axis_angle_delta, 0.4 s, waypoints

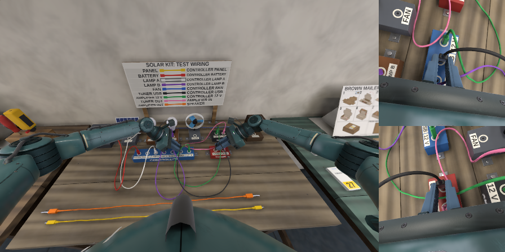R 519 -171 62, -1 71 -70, 100 2 0, 15. L 517 32 61, 1 -64 -77, -100 -1 0, 15. Base. Camera 113 -4 569, 75 -3 -66, -5 -100 0

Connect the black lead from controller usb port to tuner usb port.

right position: 0.0 0.0 -1.1; rotation: -0.85 -0.32 -0.42 0.2; gripper: 0.0
left position: 0.0 0.0 -1.1; rotation: 0.89 0.00 -0.45 0.9; gripper: 0.0
base: 0.0 0.0 0.0
